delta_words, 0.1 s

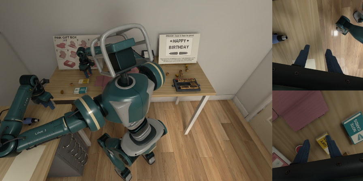R -401 724 876, 0 100 -1, -29 -1 -96, 42. L -534 659 496, 0 100 -1, 94 0 -33, 42. Base. Camera 801, -1 72 69, 100 1 0

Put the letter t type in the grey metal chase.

R right 0 tipaway 0 L right 0 B517521525
